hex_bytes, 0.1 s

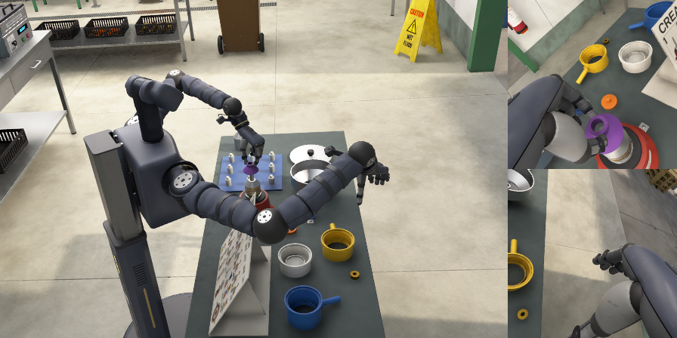R 272 971 1300, 0 100 0, 51 0 86, 96, tips 15 -12 123, 21 106 124, 4 106 125, -13 107 122, -28 104 102. L -92 1092 1682, -12 97 -23, -85 1 53, 13, tips 15 -26 124, 15 -64 126, 7 -43 69, -10 -41 61, -21 -40 55. Base. Camera 1336, -4 55 83, 100 7 0

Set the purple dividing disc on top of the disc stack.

8008008008008008000008008008008008008008008008008008008008008008007FA80080F800800800FFF8007CB7F280D8327E68017F57DD8017F27E38047FA7EC800800800
